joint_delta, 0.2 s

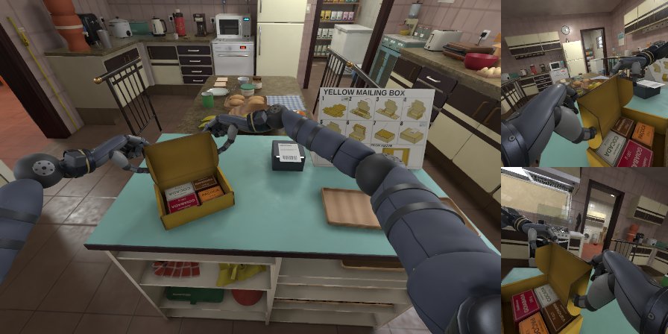R joints 74 33 -69 59 134 -47 -38, 698 -88 170, -2 68 -74, 68 55 48, 34, tips 15 12 124, 15 79 125, 6 44 74, -10 40 66, -21 39 59. L joints 51 32 -33 83 84 -48 -3, 674 100 171, 14 -66 -74, -80 37 -48, 33, tips 15 -14 125, 15 -79 125, 6 -44 74, -10 -40 66, -22 -39 59. Torso joints 654. Base. Head -19 40. Camera 133 -27 535, 73 -25 -64, -32 -95 0

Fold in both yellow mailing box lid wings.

R496508495523496525524481t500513499i501488499m500500497r500500497l500500498 L489499500512486516526497t503497500i500500500m500500500r500500499l500500500 B500500500
